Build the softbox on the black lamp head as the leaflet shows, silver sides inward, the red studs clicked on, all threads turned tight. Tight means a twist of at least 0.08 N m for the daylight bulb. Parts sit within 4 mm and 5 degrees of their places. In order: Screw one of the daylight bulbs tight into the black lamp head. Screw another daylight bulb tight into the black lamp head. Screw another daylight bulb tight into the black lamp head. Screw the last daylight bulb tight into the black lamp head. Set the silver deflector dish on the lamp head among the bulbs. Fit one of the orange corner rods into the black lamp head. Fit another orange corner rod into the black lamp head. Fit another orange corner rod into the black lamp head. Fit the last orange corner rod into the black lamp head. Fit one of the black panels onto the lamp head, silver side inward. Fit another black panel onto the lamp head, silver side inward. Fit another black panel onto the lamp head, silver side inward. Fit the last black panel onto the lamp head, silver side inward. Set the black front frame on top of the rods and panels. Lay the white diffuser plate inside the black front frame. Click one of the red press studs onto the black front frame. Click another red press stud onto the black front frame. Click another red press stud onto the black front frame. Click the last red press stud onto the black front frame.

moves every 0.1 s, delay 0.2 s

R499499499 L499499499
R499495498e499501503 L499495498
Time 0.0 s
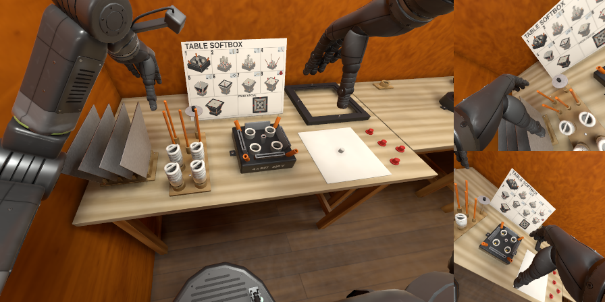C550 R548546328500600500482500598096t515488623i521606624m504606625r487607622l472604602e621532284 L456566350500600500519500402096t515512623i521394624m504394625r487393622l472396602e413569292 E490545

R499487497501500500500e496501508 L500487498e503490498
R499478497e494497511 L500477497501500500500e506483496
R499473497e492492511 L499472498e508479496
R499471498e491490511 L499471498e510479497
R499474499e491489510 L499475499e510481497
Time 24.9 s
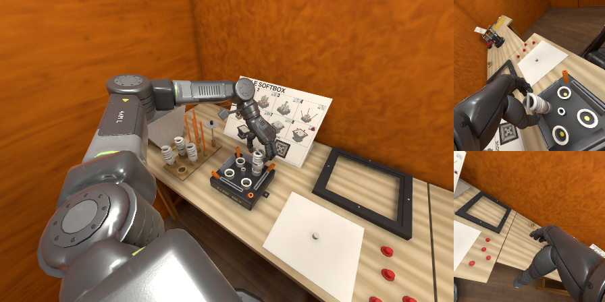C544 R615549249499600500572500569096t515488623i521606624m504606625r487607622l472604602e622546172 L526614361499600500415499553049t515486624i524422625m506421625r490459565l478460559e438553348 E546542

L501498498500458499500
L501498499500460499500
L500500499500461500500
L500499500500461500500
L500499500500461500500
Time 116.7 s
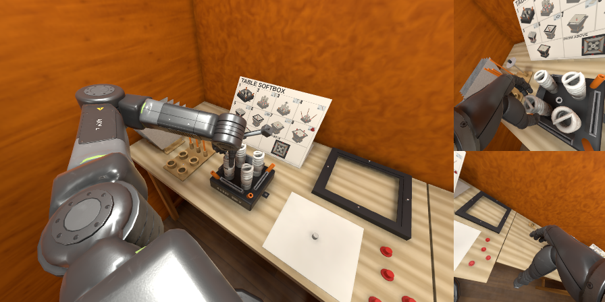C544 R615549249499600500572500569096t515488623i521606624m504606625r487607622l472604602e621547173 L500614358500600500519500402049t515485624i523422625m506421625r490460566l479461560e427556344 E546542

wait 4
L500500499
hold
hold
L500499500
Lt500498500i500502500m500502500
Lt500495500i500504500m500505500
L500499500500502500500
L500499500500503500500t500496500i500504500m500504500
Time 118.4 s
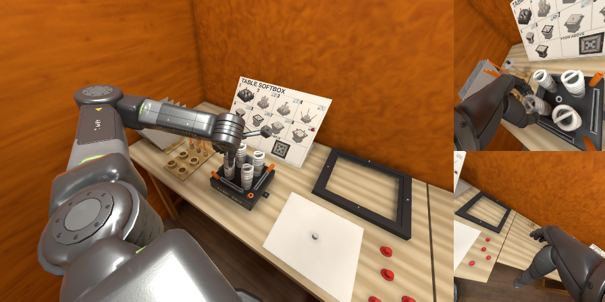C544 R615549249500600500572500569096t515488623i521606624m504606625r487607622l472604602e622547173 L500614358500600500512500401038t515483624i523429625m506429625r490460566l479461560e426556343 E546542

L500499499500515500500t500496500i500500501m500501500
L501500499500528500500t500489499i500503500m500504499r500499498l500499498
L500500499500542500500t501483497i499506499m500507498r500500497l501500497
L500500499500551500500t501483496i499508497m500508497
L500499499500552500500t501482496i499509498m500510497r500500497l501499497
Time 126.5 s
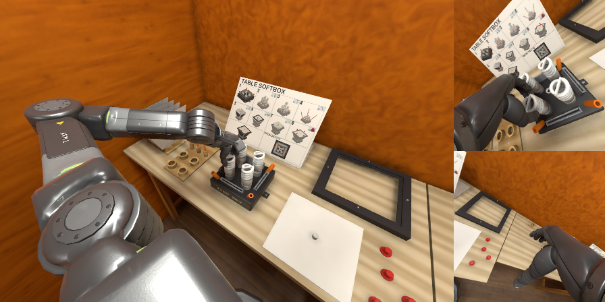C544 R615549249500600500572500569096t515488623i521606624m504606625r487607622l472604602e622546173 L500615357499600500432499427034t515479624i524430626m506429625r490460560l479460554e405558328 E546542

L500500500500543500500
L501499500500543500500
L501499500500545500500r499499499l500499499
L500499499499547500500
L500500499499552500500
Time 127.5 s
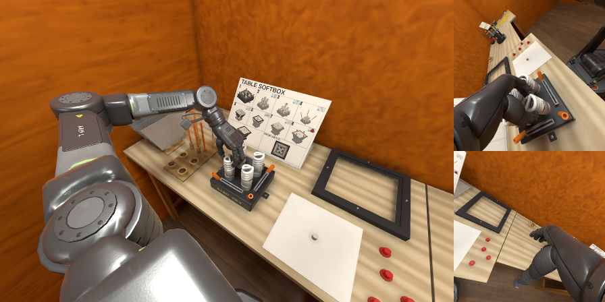C544 R616551250500600500572500569096t515488623i521606624m504606625r487607622l472604602e622548173 L501617357500600500434500575034t515479624i524430626m507429625r490458556l478458551e424557342 E546542

L500499499500561501500
L500499499500560501500e544494515
L500499499500560501500
L500499499501557501500
L500499499501549500500e521495504
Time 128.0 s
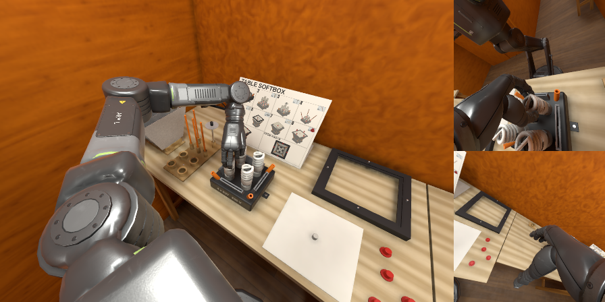C544 R615550249499600500572500569096t515488623i521606624m504606625r487607622l472604602e622547173 L500616357501600500531500595034t515479624i524430626m506429625r490458556l478458551e445553351 E546542

L499499500500536500500
L499499500500519500500
Lt494482496i499511497m500507498r500499499
hold
hold
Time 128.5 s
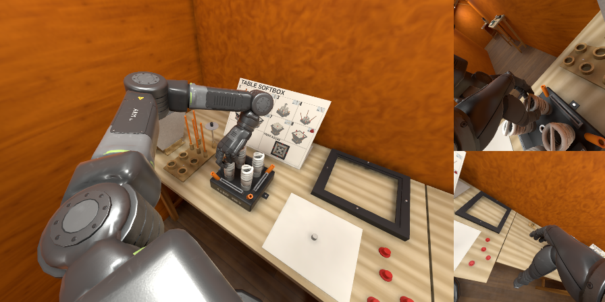C544 R615551249499600500572500569096t515488623i521606624m504606625r487607622l472604602e622548173 L500617357500600500580500559034t521479624i524430626m506430625r490458556l478458551e451553352 E546542

Lt492482495
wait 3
Lt492483496m501507498
hold
L500498498
Lt491482496
hold
hold
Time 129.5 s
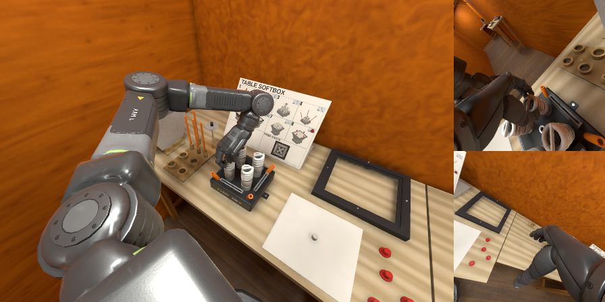C544 R615550249499600500572500569096t515488623i521606624m504606625r487607622l472604602e622548173 L500617357500600500580500560034t518479625i524431625m506430625r490457556l478458551e451553352 E546542

L500499498500500500500t493486497i499507499m501506499
L500499498500499500500t497495499i500503500m500502500
L500499498500499500500t500501500i500499500m500499500
Lt500501500
Lt500501500i500498500m500498500
Lt499502500i500498500m500498500
Lt499505500i500494500m500495500r500500501l500500501
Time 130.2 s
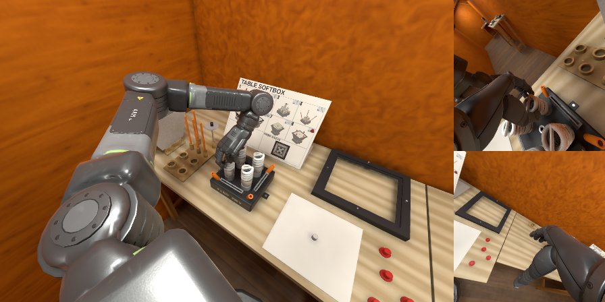C544 R615550249499600500572500569096t515488623i521606624m504606625r487607622l472604602e622548173 L500617357500600500579500561038t519481625i524429626m506428625r490457556l478458551e451553352 E546542

Lt497507500i500492500m500493500r500502504l500500503
Lt497504500r500501504l500501503
Lt497501500i499497500r500502506l501502505
Lr500501505l500501503
Lr500500504l500500503
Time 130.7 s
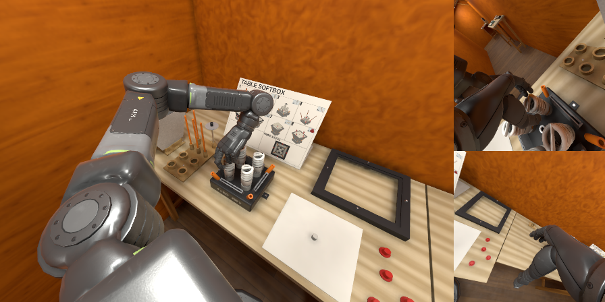C544 R615550249499600500572500569096t515488623i521606624m504606625r487607622l472604602e622548173 L500617357500600500579500561051t516487625i524421626m506421625r490459561l478460555e451553352 E546542

L500497500t500496500i500503500m500503500r500500504l500501504
L500489500t500490500i500509500m500509500l501501503
L500480499500499500500t500497500i500501500m500501500
L500476499500495500500t500492498i500504499m500504499r500500499l501500499
L499477499500488500500t500500499i500505500m500504500r499500500l501500500
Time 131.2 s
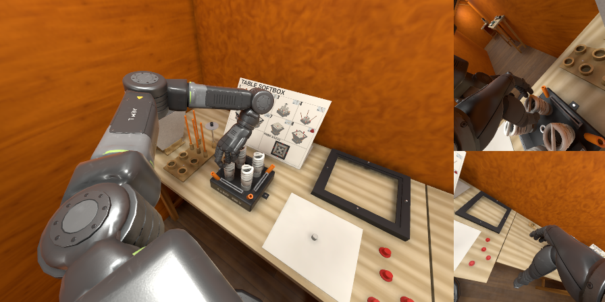C544 R615550249499600500572500569096t515488623i521606624m504606625r487607622l472604602e622548173 L500613357500600500579500561040t515481625i523426626m506426625r490460566l479461560e450552352 E546542

L499481500500474500500i500505500m500505500l500500501
L499484501500460500500i500505500m500504500r500500501l500500501e483497497
Re499500500 L498485503500449500500t500495500i500502500r501500500e477497494
L498484505500445500500t501488499i500504499m500504499r500500497l500500498e470499491
L497484507500444500500t500496500i500501500m500501500r500500499l500500499e464502488
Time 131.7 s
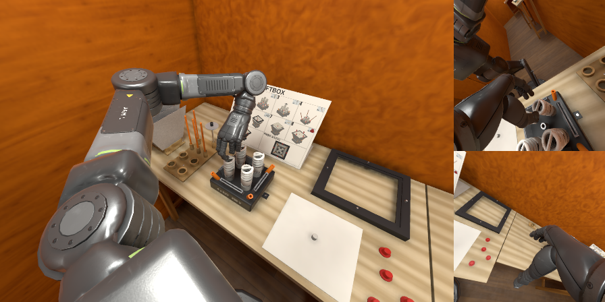C544 R615550249499600500572500569096t515488623i521606624m504606625r487607622l472604602e622547173 L500604358500600500539500592034t515480624i523431625m506431625r490460566l479461560e444549350 E546542

L497484510500444500500t500499500i500501500m500501500e464504487
L495485515500444500500i500499501m500499501r500500502l500500501e462506484
L494487521500443499500i500499500r500500501e462507482
L492489527500444499500
L491490533500444500500
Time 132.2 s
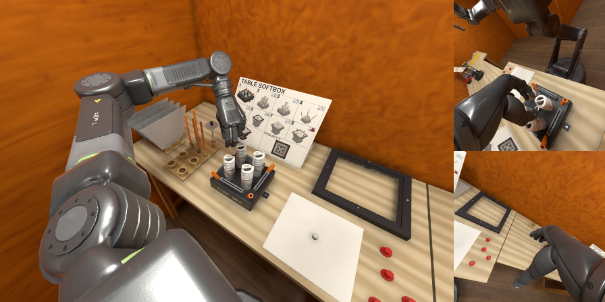C544 R615550249499600500572500569096t515488623i521606624m504606625r487607622l472604602e622547173 L498596364500600500446500584028t515475624i524432626m506432625r490460566l478461559e426551343 E546542

L490493536500444500500
L489496539500443500500
L487500541501443500500
L485504544501443500500
L483509548501444501500
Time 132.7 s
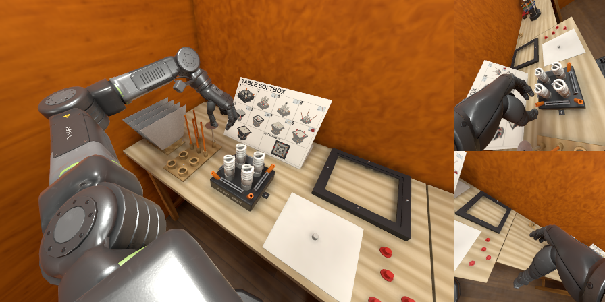C544 R615550249500600500572500569096t515488623i521606624m504606625r487607622l472604602e622547173 L493594383500600499400500502028t515475624i524432625m506432626r490460566l478461560e413556335 E546542

L482513550500444501500
L481518549501444501500
L483521543501445501500
L488521531501450501500
L493519519501456501500
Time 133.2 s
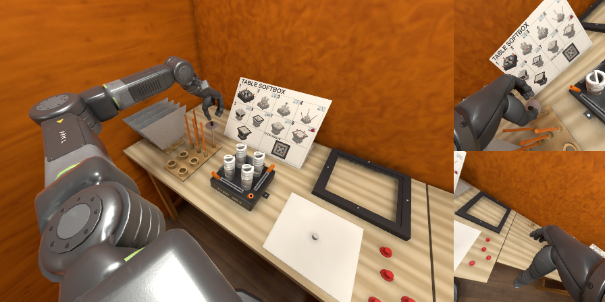C544 R615550249500600500572500569096t515488623i521606624m504606625r487607622l472604602e622547173 L483601406500600499441499419028t515475624i524432625m506432626r490460566l478461560e412557334 E546542

L497519509501468501500
L500518503501479501500
L500518500501490501500
L501516499
L500510499
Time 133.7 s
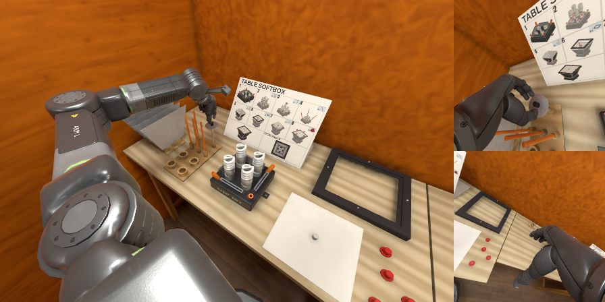C544 R615550249500600500572500569096t515488623i521606624m504606625r487607622l472604602e622547173 L481611412501600500488500401028t515475624i524432625m506432626r490460566l478461560e416556337 E546542

L501503499500500500500
L500499499
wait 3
Lt500499501i500502500m500503500
Lt500496501i500505500m500506500
hold
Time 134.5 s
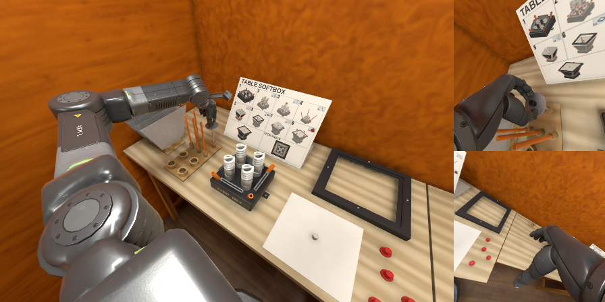C544 R615550249500600500572500569096t515488623i521606624m504606625r487607622l472604602e622547173 L481613412500600500488500401028t515475624i524432625m506432626r490460566l478461560e417557337 E546542

Lt499494500i500505500m500506500
Lt499494500i500505500m500506500
Lt500494500i500505500m500506500
Lt500494500i500505500m500506500
Lt500494500i500505500m500506500
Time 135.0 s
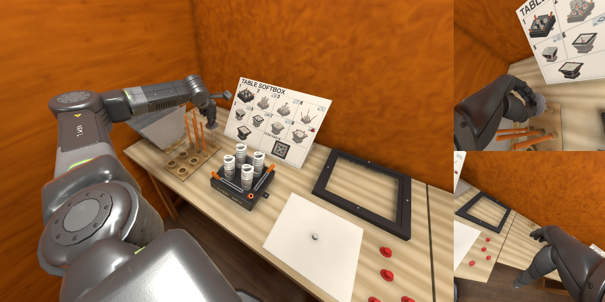C544 R615550249500600500572500569096t515488623i521606624m504606625r487607622l472604602e622547173 L481613412500600500488500401011t515467625i524440625m506442626r490460566l478461560e417557337 E546542

Lt500499499i500502500m500506499
Lt500495498i500502499m500502498
Lt501490496i499503498m500503497r500500498l501500498
Lt501488496r500500497
Lt501491498l501499497
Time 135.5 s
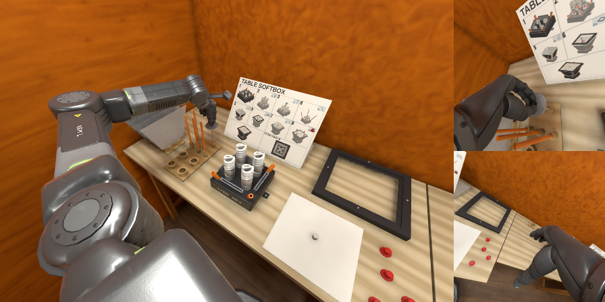C544 R615550249500600500572500569096t515488623i521606624m504606625r487607622l472604602e622547173 L481613412500600500488500401006t515465625i524442625m506445625r490460566l478461559e417557337 E546542

Li499504499r500500497
Lt500493498i499505499r500500497l501500498
L501497499l500500498
L501494499r500500497l500500498
L501488499t500492497l500500498
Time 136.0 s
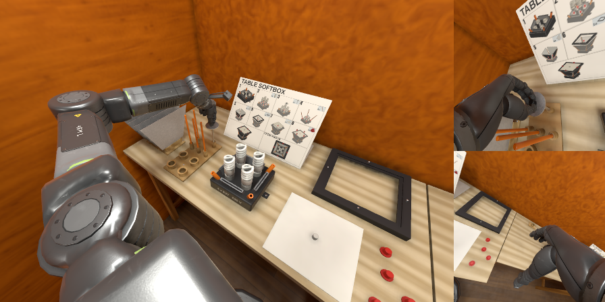C544 R615550249500600500572500569096t515488623i521606624m504606625r487607622l472604602e622547173 L481613412500600500488500401006t515464624i524442626m506445625r490460561l479460555e417557337 E546542

L500482499r500499497l500499498
L500473499t500491497l500499498
L501464499500499500500i499505498l500499498
L503454496500498500500r500499498
L506446492500497500500l500499499
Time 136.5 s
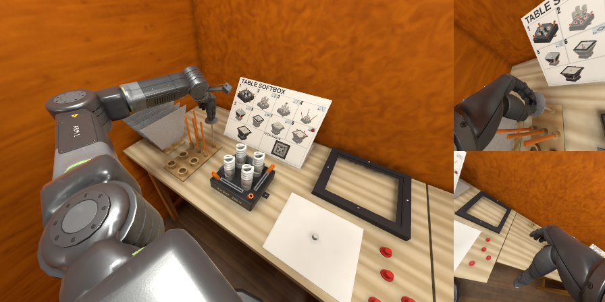C544 R615550249500600500572500569096t515488623i521606624m504606625r487607622l472604602e622547173 L481601412500600500489500401005t515464624i524442625m506445625r490459558l478459552e416556337 E546542

L511441483500495501500l500499499
L517441475500493501500t501490497m500504498r499499499
L522445466500494500500
L525451460500495500500
L527458454499496500500i499506498r500499500e516485508
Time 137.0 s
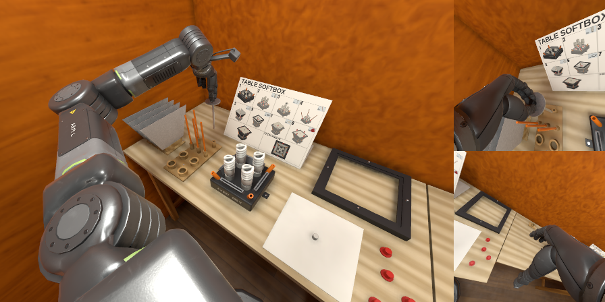C544 R615550249500600500572500569096t515488623i521606624m504606625r487607622l472604602e622547173 L487576403500600500497501400005t515464624i524442625m506445625r490458556l478458551e421552340 E546542

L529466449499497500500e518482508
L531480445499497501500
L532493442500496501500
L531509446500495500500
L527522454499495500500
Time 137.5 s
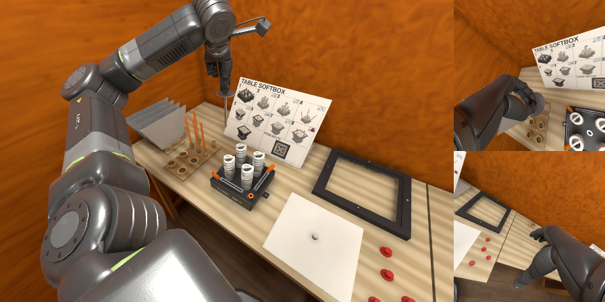C544 R615550249500600500572500569096t515488623i521606624m504606625r487607622l472604602e622547173 L501562378500600501504501400005t515464624i524442625m506445625r490457556l478458551e430545344 E546542

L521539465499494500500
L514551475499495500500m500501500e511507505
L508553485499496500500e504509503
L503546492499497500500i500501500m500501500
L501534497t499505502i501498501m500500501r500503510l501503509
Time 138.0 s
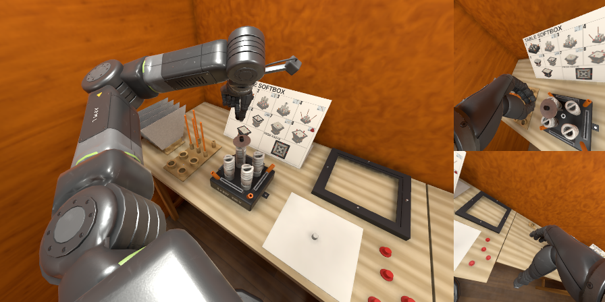C544 R615550249499600500572500569096t515488623i521606624m504606625r487607622l472604602e622547173 L511584362500600500513500401000t516457622i523446624m506447624r490457556l478458551e436546348 E546542

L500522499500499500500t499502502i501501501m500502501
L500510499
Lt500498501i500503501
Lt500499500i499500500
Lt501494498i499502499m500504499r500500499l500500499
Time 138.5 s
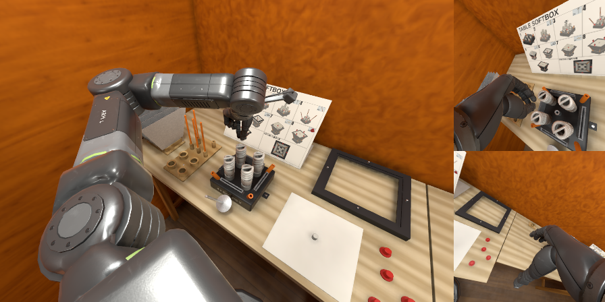C544 R615550249499600500572500569096t515488623i521606624m504606625r487607622l472604602e622547173 L511592361500600500514500401000t515459625i524447626m506449625r490460566l479461560e437550348 E546542

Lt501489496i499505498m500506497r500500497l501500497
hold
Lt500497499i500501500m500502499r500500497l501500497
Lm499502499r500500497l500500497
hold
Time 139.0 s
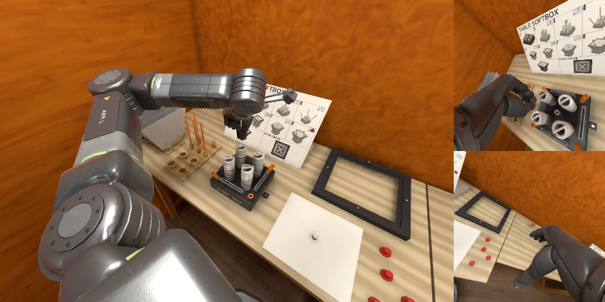C544 R615550249499600500572500569096t515488623i521606624m504606625r487607622l472604602e622547173 L511592361500600500514500401000t515457624i524449625m507450625r490460563l479461557e437550348 E546542

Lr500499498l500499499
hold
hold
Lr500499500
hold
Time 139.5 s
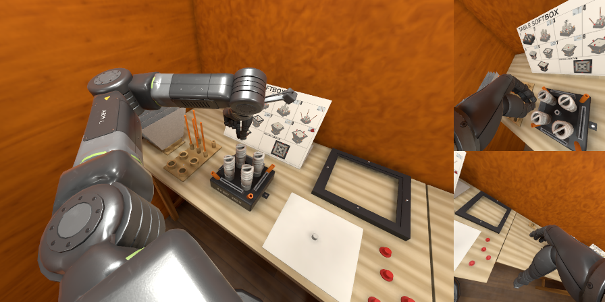C544 R615550249499600500572500569096t515488623i521606624m504606625r487607622l472604602e622547173 L511592361500600500514500401000t515458624i524448625m506450625r490459560l479460555e437550348 E546542

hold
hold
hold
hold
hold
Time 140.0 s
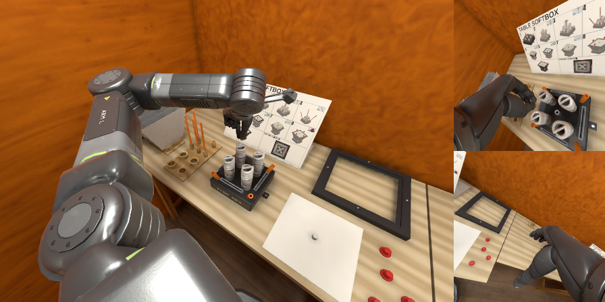C544 R615550249499600500572500569096t515488623i521606624m504606625r487607622l472604602e622547173 L511592361500600500514500401000t515458624i524448625m506450625r490459560l479460555e437550348 E546542

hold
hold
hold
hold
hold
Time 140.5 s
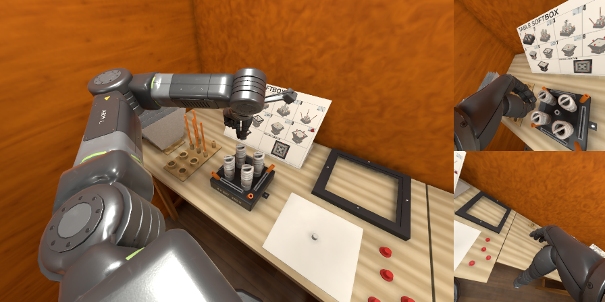C544 R615550249499600500572500569096t515488623i521606624m504606625r487607622l472604602e622547173 L511592361500600500514500401000t515458624i524448625m506450625r490459560l479460555e437550348 E546542

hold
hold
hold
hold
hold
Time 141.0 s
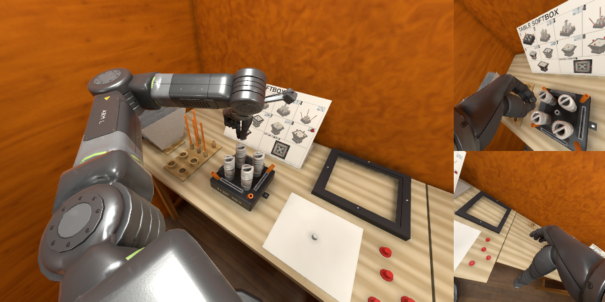C544 R615550249499600500572500569096t515488623i521606624m504606625r487607622l472604602e622547173 L511592361500600500514500401000t515458624i524448625m506450625r490459560l479460555e437550348 E546542

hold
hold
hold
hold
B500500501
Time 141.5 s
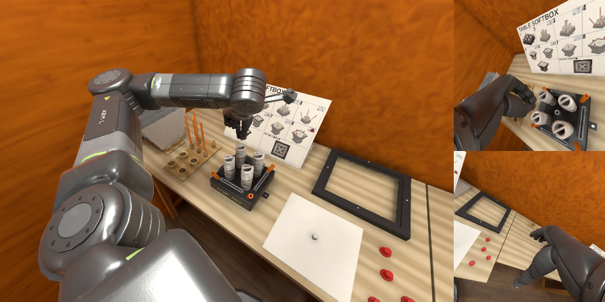C544 R615550249499600500572500569096t515488623i521606624m504606625r487607622l472604602e622547173 L511592361500600500514500401000t515458624i524448625m506450625r490459560l479460555e437550348 E546542

B500501504
B499504509
B498506515
B498508520
B498510526
B497512532
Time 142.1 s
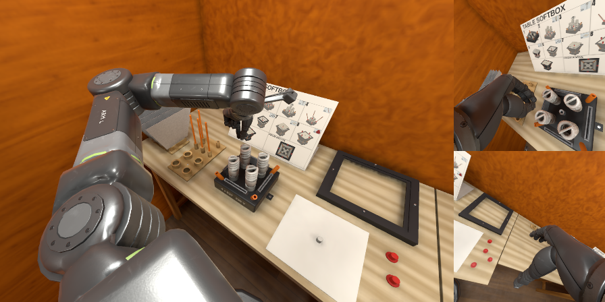C544 R615550249499600500572500569096t515488623i521606624m504606625r487607622l472604602e621547171 L511592361500600500514500401000t515458624i524448625m506450625r490459560l479460555e438550348 E546542

B496513537
B496515542
B495517546
B495519551
B494521555
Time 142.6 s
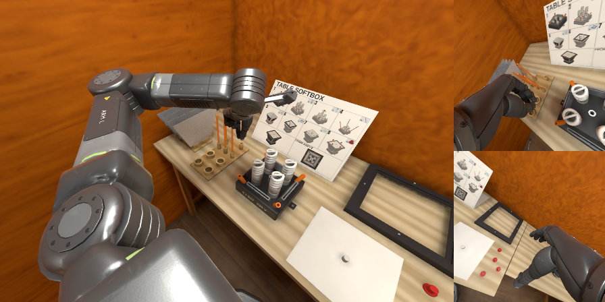C544 R615550249499600500572501569096t515488623i521606624m504606625r487607622l472604602e621547173 L511592361500600500514500401000t515458624i524448625m506450625r490459560l479460555e436550348 E546542

B494523560
B493524563
B493525568
B492526571
B491528575
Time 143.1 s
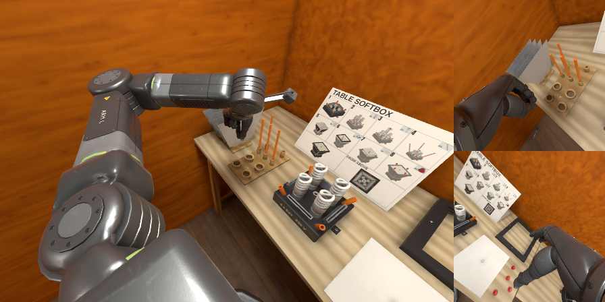C544 R615550249499600500572501569096t515488623i521606624m504606625r487607622l472604602e622547173 L511592361500600500514500401000t515458624i524448625m506450625r490459560l479460555e436550348 E546542

B491529577
B491529580
B491530583
B490531584
B490532586
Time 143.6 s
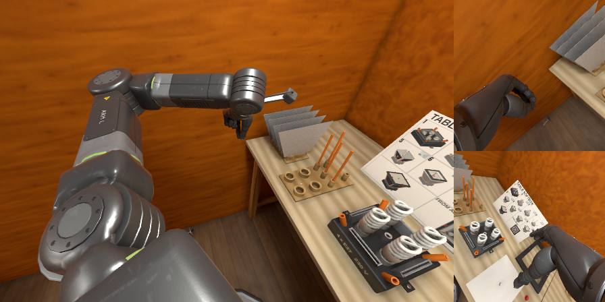C544 R615550249499600500572501569096t515488623i521606624m504606625r487607622l472604602e622547172 L511592361500600500514500401000t515458624i524448625m506450625r490459560l479460555e436550348 E546542

B490532586
B490532588
B490532587
B490533589
B490532587
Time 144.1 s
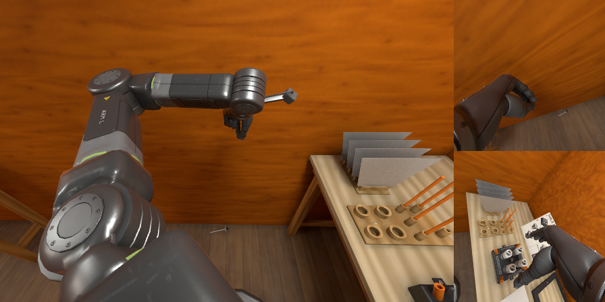C544 R615550249499600500572501569096t515488623i521606624m504606625r487607622l472604602e621547172 L511592361500600500514500401000t515458624i524448625m506450625r490459560l479460555e436550348 E546542

B490532587
B490532587
B490531585
B490531583
B490530581
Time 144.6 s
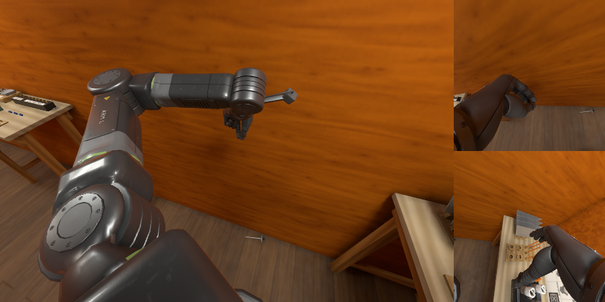C544 R615550249499600500572501569096t515488623i521606624m504606625r487607622l472604602e621547168 L511592361500600500514500401000t515458624i524448625m506450625r490459560l479460555e442550348 E546542

B491529580
B492528576
B492527574
B492526571
B492525568
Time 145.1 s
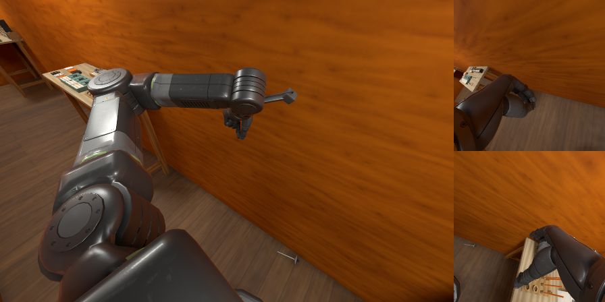C544 R615550249499600500572501569096t515488623i521606624m504606625r487607622l472604602e622547172 L511592361500600500514500401000t515458624i524448625m506450625r490459560l479460555e436550348 E546542

B493524563
B494522559
B495521555
B495519551
B495517545
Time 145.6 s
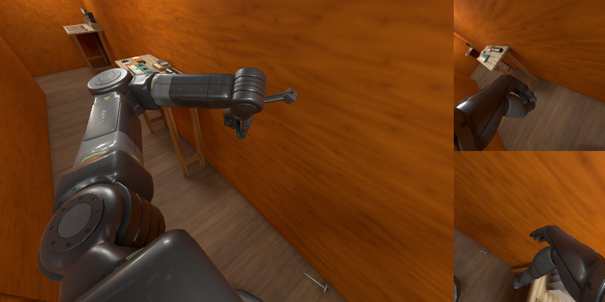C544 R615550249500600500572500569096t515488623i521606624m504606625r487607622l472604602e622547173 L511592361500600500514500401000t515458624i524448625m506450625r490459560l479460555e437550348 E546542

B496515541
B496513536
B497511531
B498509525
B498508520
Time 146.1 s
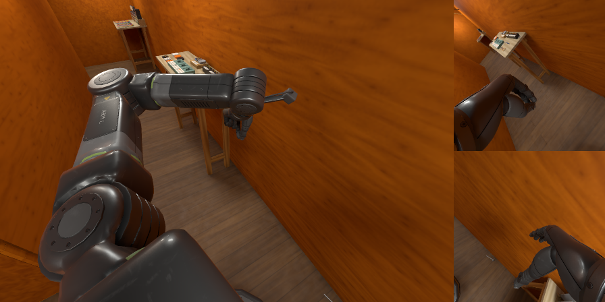C544 R615550249500600500572500569096t515488623i521606624m504606625r487607622l472604602e622547173 L511592361500600500514500401000t515458624i524448625m506450625r490459560l479460555e437550348 E546542

B498506514
B499503508
hold
hold
hold
